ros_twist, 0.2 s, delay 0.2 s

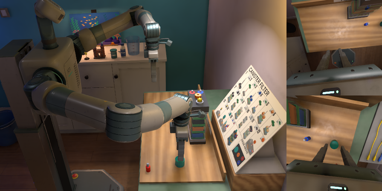R 610 -240 883, 0 0 -100, -1 -100 0, 56. L 506 158 1050, 0 0 -100, 3 -100 0, 37. Base. Camera 513 -1119 1720, -5 85 -52, 100 2 -5

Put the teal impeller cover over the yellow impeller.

right_twist: {linear: {x: -0.001, y: -0.001, z: -0.085}, angular: {x: 0.00, y: 0.00, z: 0.00}}
right_gripper: {position: 0.056}
left_twist: {linear: {x: 0.000, y: 0.000, z: 0.000}, angular: {x: 0.00, y: 0.00, z: 0.00}}
left_gripper: {position: 0.037}
cmd_vel: {linear: {x: 0.000, y: 0.000}, angular: {z: 0.00}}
